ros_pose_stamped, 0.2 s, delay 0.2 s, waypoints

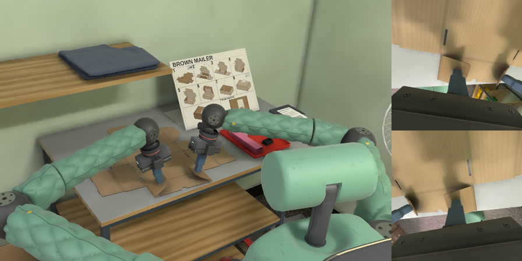R 780 -52 41, -3 24 -97, 12 -96 -24, 0. L 760 103 40, 3 -24 -97, 13 -96 24, 0. Base. Camera -507 529 972, 80 -35 -48, -37 -93 5
right_pose: {position: {x: 0.7800, y: -0.0517, z: 0.0411}, orientation: {x: -0.990, y: -0.063, z: 0.008, w: 0.123}}
right_gripper: {position: 0.0000}
left_pose: {position: {x: 0.7600, y: 0.1030, z: 0.0402}, orientation: {x: 0.990, y: 0.066, z: 0.005, w: 0.121}}
left_gripper: {position: 0.0000}
base: {forward: 0.0000, left: 0.0000, turn_left: 0.000}

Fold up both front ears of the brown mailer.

right_pose: {position: {x: 0.7833, y: -0.0709, z: 0.0515}, orientation: {x: -0.989, y: -0.064, z: 0.009, w: 0.130}}
left_pose: {position: {x: 0.7577, y: 0.1219, z: 0.0508}, orientation: {x: 0.989, y: 0.066, z: 0.005, w: 0.130}}
base: {forward: 0.0001, left: 0.0000, turn_left: 0.001}
